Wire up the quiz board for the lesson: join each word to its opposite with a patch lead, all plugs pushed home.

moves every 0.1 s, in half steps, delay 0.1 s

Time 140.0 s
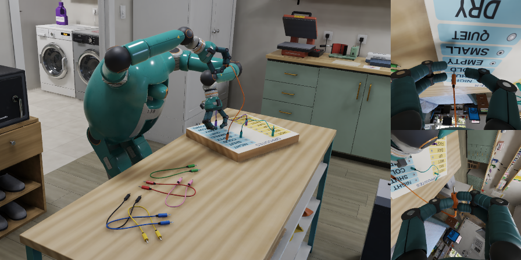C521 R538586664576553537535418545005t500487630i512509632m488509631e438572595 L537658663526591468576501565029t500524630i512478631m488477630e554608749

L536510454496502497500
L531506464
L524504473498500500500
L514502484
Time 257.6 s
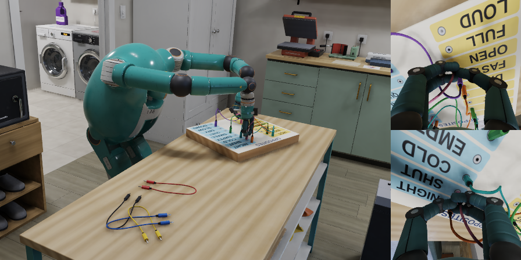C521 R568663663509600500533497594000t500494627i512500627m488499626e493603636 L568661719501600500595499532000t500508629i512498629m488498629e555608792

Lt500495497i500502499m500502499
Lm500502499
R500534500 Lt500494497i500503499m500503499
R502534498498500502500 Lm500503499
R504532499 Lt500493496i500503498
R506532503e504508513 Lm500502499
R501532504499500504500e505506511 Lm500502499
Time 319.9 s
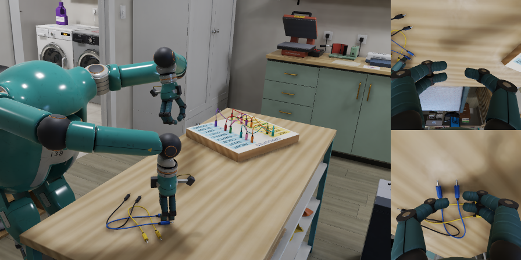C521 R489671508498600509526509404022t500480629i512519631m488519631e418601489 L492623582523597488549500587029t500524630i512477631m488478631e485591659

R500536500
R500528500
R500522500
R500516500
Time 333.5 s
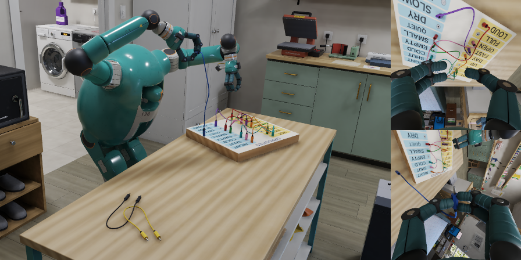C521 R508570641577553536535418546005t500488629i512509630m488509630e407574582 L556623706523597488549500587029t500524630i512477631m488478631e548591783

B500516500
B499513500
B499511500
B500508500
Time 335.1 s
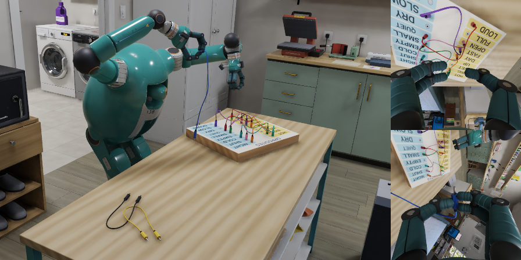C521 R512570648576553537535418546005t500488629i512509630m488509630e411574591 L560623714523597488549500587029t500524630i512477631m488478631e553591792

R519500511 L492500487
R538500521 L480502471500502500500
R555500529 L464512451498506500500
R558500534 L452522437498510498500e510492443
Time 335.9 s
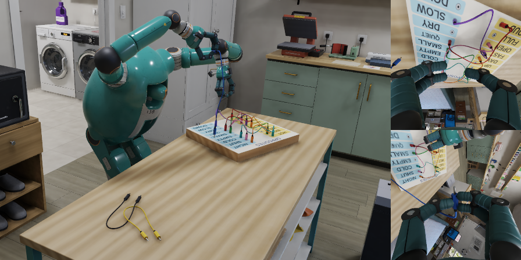C521 R525571656576553537535418546005t500488629i512509630m488509630e429573592 L546628696524596483558500581029t500524630i512477631m488478631e556591774

R556528532 L449540429495522495500e498522427
R556534532 L460556434495520495500
R536540521 L479574447495518495500
R515540510 L491584460495516495500
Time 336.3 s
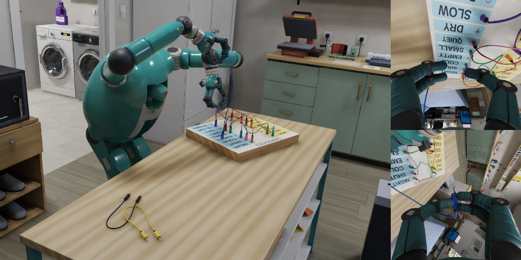C521 R536576663576553537535418546005t500488629i512509630m488509630e441574594 L534636680524594476570500571029t500524630i512477631m488478631e556596758

R502536502 L496578469496510497500
R500532500 L495564473498506498500
R498522500 L494544481
R500514500e494498499 L494526487
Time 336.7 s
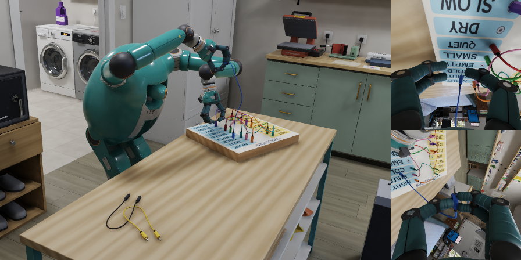C521 R538584664576553537535418546005t500488629i512509630m488509630e442577593 L533654671524593472576500565029t500524630i512477631m488478631e555606753

R500506500
hold
L500500500
hold
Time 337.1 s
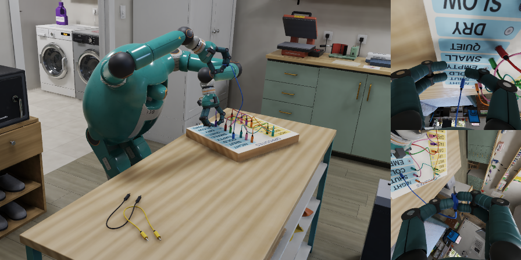C521 R538586664576553537535418546005t500488629i512509630m488509630e441577593 L532656670524593472576500565029t500524630i512477631m488478631e555608752

L500500500
hold
hold
hold
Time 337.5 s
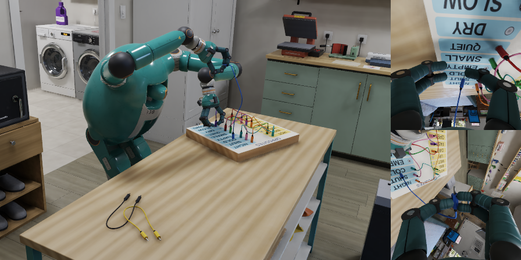C521 R538586664576553537535418546005t500488629i512509630m488509630e441577593 L532656670524593472576500565029t500524630i512477631m488478631e555608752

hold
L515504492505496495500
L530508484510494489500
L542512473512492485500
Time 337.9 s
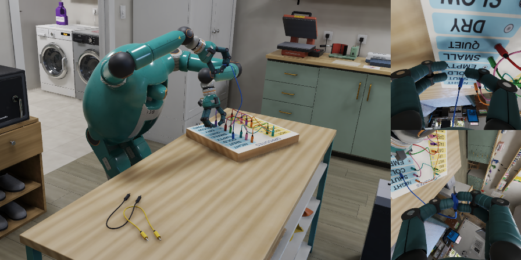C521 R538586664576553537535418546005t500488629i512509630m488509630e441577593 L535656669527593474575496566029t500524630i512477631m488478631e554608751

L553514469515492482500
L553514467515492482500
L551512466512492483500e482488453
L543512465507494491500
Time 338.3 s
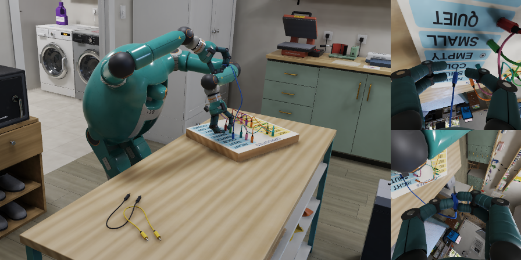C521 R538586664576553537535418546005t500488629i512509630m488509630e441577593 L544659664538591485570482569029t500524630i512477631m488478631e552607741

L535508464503498496500
L526508471
L521504479
L512502487
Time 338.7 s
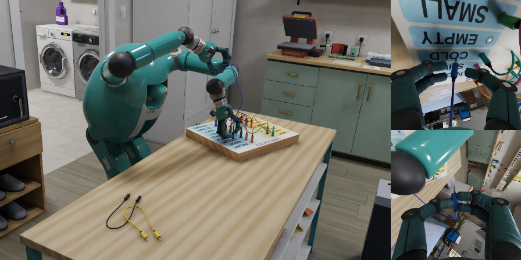C521 R538586664576553537535418546005t500488629i512509630m488509630e441576593 L553661656542590489567477570029t500524630i512477631m488478631e549606735

hold
hold
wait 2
L498500500t500494500i500505500m500505500
hold
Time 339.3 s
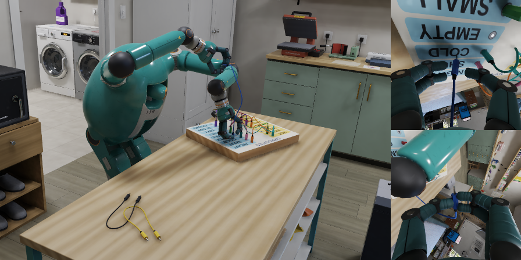C521 R538586664576553537535418546005t500488629i512509630m488509630e441576593 L554661655542590489567477570029t500524630i512477631m488478631e548606734

L498500500i500505500m500505500
Lt500497500i500505500m500505500
Li500505500m500505500
Lt500498500i500505500m500505500
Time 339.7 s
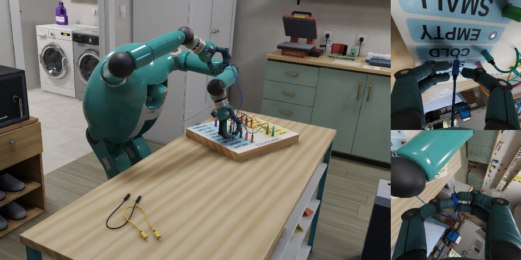C521 R538586664576553537535418546005t500488629i512509630m488509630e441576593 L553661655542590489567477570018t500518630i512483631m488483631e548606734

Lt500497499i500506499m500505499
Lt500496499i500506499m500505499
Lt500496500i500505500m500505500
Lt500496500i500505500m500505500
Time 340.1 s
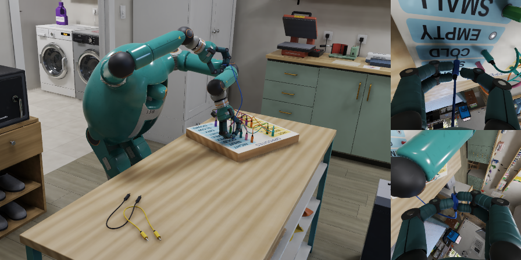C521 R538586664576553537535418546005t500488629i512509630m488509630e441576593 L553661655542590489567477570010t500515630i512489630m488488630e548606734

Lt500501500i500499500m500505500
Lt500500499i500501499m500502500
Lt500498498i500503498m500501499
Lt500494497i500505498m500502498
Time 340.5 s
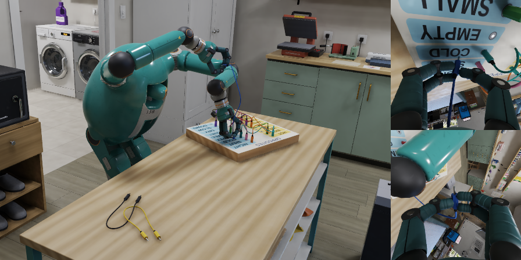C521 R538586664576553537535418546005t500488629i512509630m488509630e441576593 L553661655542590489567477570006t500514630i512490631m488494631e548606734

Lt500493496i500506497m500503497
hold
Lt500493497i500508496m500503499
Lt500495497m500501500
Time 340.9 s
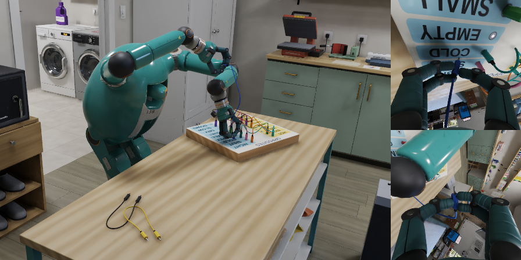C521 R538586664576553537535418546005t500488629i512509630m488509630e441576593 L553661655542590489567477570003t500513629i512490631m488495629e548606734

Lt500496498i500507497m500500501
R501494492 L494490503i500507496m500499501
R502486482 L487480510
R503478464 L468472526497500504500
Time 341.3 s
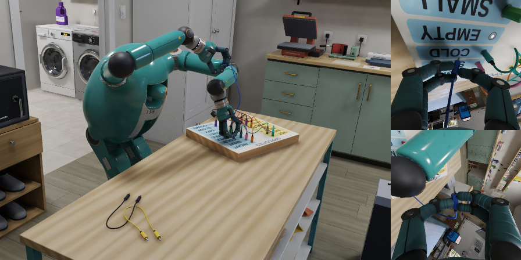C521 R538585663576553537535418546005t500488629i512509630m488509630e441576593 L553660655542590489567477570003t500512629i512490632m488495629e548606734

R501474448 L450470540495502507500
R487494432 L434472554492504515500
R470522421 L425472561489504521500t500495497i500508495m500501499e521496555
R458548422 L421466562486506526500t500494497i500509495e520496561
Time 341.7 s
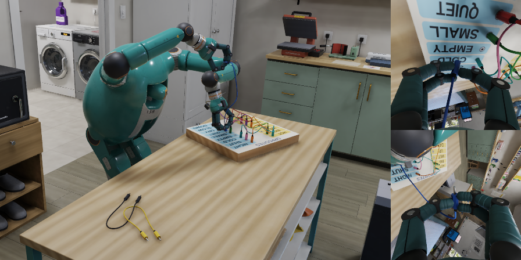C521 R538582652576553537535418546005t500488629i512509630m488509630e435578591 L543654663537592484570484570003t500512629i512490632m488495630e551604741

R451564425498502502500 L422456558484506528500m500502499e518496563
R450574435491504505500 L433442550482506532500e515492567
R451582441487504508500 L444426539481508534500
R452588447480506512500 L474412517479508534500m500501500
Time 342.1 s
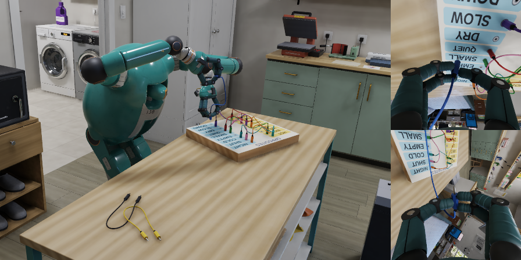C521 R528594636576555534537420547005t500488629i512509630m488509630e416582588 L526645676517594472574507567003t500512630i512490632m488496629e555603754

R456592454476508513500 L503404492479508534500
R461594461474510515500 L530406472479508534500
R464598467472512516500 L548414460479508534500t500495497m500499500
R475604478471512518500 L561426454478508531500t500496498i500508495
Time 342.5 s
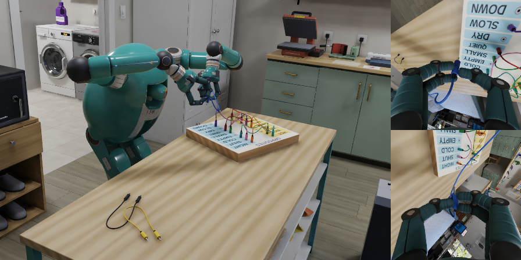C521 R518615625572566520546432557005t500488629i512509630m488509630e405582589 L525625675492590457573535559003t500512630i512490632m488496629e556600764

R485608492469512520500 L567432450478508531500
R507602511467512518500e577534484 L569444449480506528500i500509495m500501500
R530594530468512516500e623550486 L572450447483506524500i500508495m500501500
R554570551468512516500 L565460452485504518500i500509495
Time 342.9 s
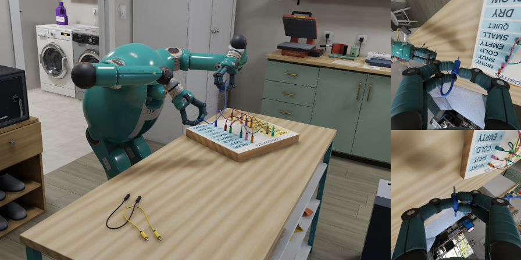C521 R515638623563577498559453566005t500488629i512509630m488509630e413587587 L538609665470578445565559548003t500512630i512490632m488495629e556602761

R570550566468512516500 L558470457488502513500t500494497i500509494
R579532571468512514500 L543474463491500509500t500495497e491482464
R579528573470510514500 L528482471495500507500t500496498i500508495m500499500
R575522570474510511500 L513486481
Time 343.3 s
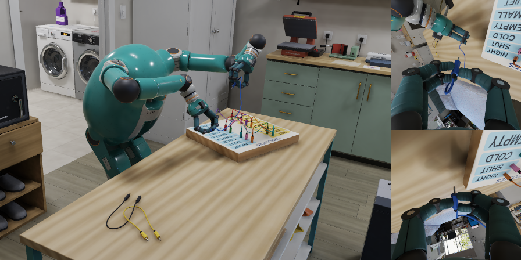C521 R529650635553581474569477568005t500488629i512509630m488509630e450599592 L550602655459569440559570540003t500512630i512490632m488495630e555601751

R568526563479508509500 L503498490498500502500
R559528554481506508500 L499496496
R547536542485504506500
R531538526491502505500
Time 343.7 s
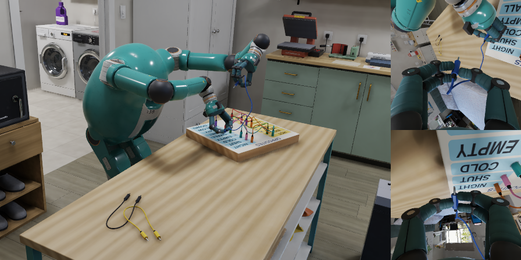C521 R543656649545578457575494566005t500488629i512509630m488509630e477603611 L551600652457567439558572539003t500512630i512490632m488495630e554599748

R517536512494502503500
R505528505
R501518504498500500500
R502508502
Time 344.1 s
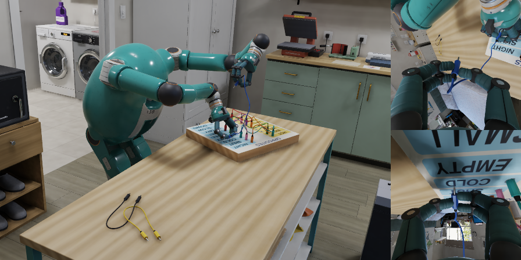C521 R548663652542577452576500565005t500488629i512509630m488509630e483608618 L551600652458567439558572539003t500512630i512490632m488495630e554599748

hold
hold
Rt500512491i500492496m500492497
Rt500505497i500497499m500497499
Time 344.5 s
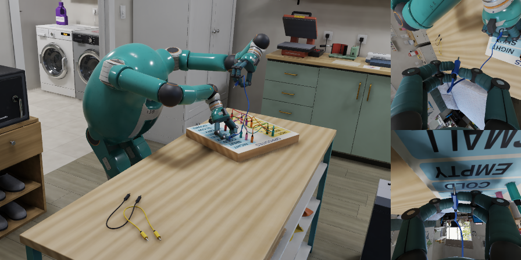C521 R548664653542577451576500565005t500488629i512509630m488509630e483608619 L551600652458567439558572539003t500512630i512490632m488495630e554599748

Rt500499500i500501500m500501500
Rt500498500i500502500m500502500
Rt500497499i500503499m500503499
Rt500496499i500504499m500504499
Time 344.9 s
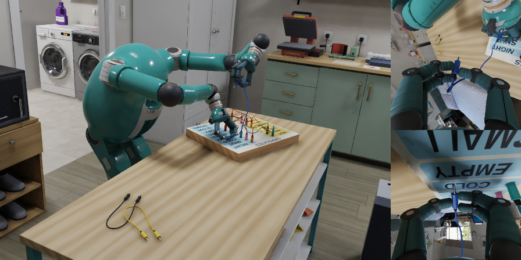C521 R548664653542577451576500565008t500486629i512511631m488511631e483608618 L551600652458567439558572539003t500512630i512490632m488495630e554599748

Rt500490501i500511500m500511500
Rt500492501
hold
hold
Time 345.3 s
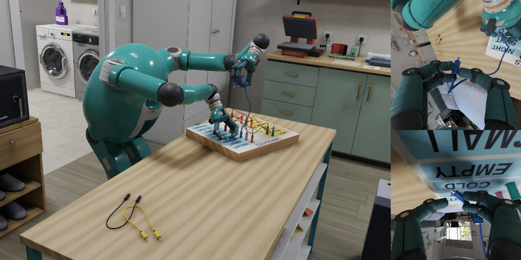C521 R548664653542577451576500565023t500479629i512519631m488519630e483608618 L551600652458567439558572539003t500512630i512490632m488495630e554599748

Li500509494
hold
hold
hold
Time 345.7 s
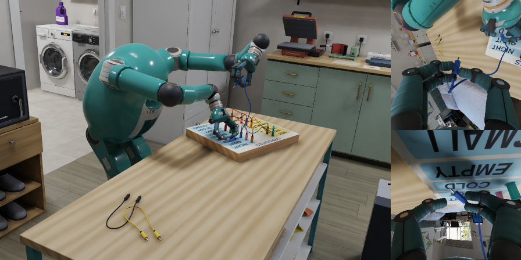C521 R548664653542577451576500565029t500476629i512522631m488522631e483608618 L551600652458567439558572539003t500512630i512490632m488495630e554599748

L500498500
R498498502505500505500 L496488497
R496496503511500510500 L493476493
R495494505516500514500 L491470491
R495494507520500517500e495488491 L491470491
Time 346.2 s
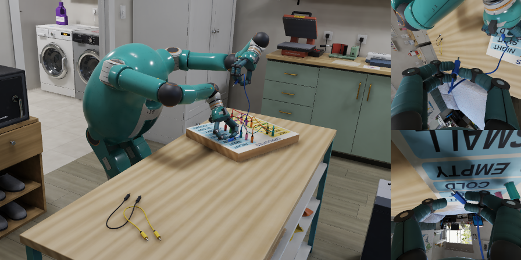C521 R547664653539580454576500565029t500476629i512522631m488522631e483608618 L551597652458567439558572539003t500512630i512490632m488495630e553598747

R493492507522500517500 L493470493
R493492505522500517500 L493474495
R493492505520500517500 L495482495
R495496505516500514500 L498494498
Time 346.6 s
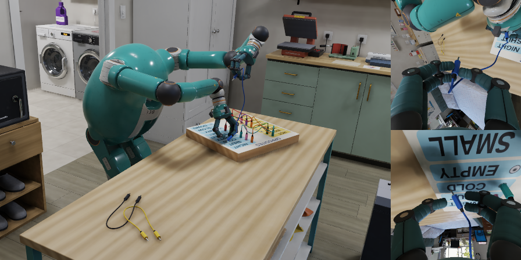C521 R546663655528590468576500565029t500476629i512522631m488522631e481606616 L549591650458567439558572539003t500512630i512490632m488495630e552594744

R497496504513500512500
R497496504511500510500
R498498502
hold
